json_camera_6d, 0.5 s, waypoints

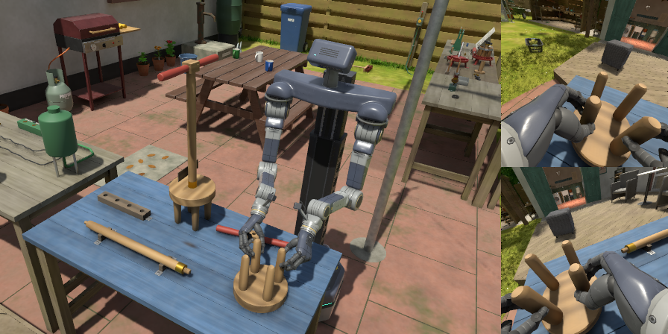R 20 310 1395, 28 93 -24, -90 16 -41, 24, tips 16 25 124, 24 63 125, 5 65 125, -11 43 56, -22 42 51. L 115 340 1360, -74 64 21, -19 -50 84, 24, tips 17 -25 124, 24 -65 125, 6 -64 125, -10 -43 56, -22 -42 51. Base. Camera 1827, 7 -86 -51
{"right": {"position": [0.020, 0.310, 1.395], "rotation": [0.340, -0.327, -0.882, -0.898, 0.165, -0.407], "gripper": 0.024, "thumb": [0.016, 0.025, 0.124], "index": [0.024, 0.063, 0.125], "middle": [0.005, 0.065, 0.125], "ring": [-0.011, 0.043, 0.056], "little": [-0.022, 0.042, 0.051]}, "left": {"position": [0.115, 0.340, 1.360], "rotation": [-0.646, -0.581, -0.495, -0.192, -0.504, 0.842], "gripper": 0.024, "thumb": [0.017, -0.025, 0.124], "index": [0.024, -0.065, 0.125], "middle": [0.006, -0.064, 0.125], "ring": [-0.010, -0.043, 0.056], "little": [-0.022, -0.042, 0.051]}, "base": [0.000, 0.000, 0.000]}

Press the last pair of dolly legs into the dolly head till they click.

{"right": {"position": [0.020, 0.306, 1.391], "rotation": [0.338, -0.327, -0.883, -0.899, 0.167, -0.406], "gripper": 0.009, "thumb": [0.018, 0.046, 0.118], "index": [0.022, 0.054, 0.122], "middle": [0.006, 0.054, 0.121], "ring": [-0.010, 0.043, 0.056], "little": [-0.021, 0.041, 0.051]}, "left": {"position": [0.113, 0.333, 1.356], "rotation": [-0.650, -0.575, -0.497, -0.191, -0.509, 0.839], "gripper": 0.009, "thumb": [0.018, -0.046, 0.118], "index": [0.022, -0.056, 0.122], "middle": [0.006, -0.054, 0.121], "ring": [-0.010, -0.043, 0.055], "little": [-0.021, -0.041, 0.051]}, "base": [0.000, 0.000, 0.000]}
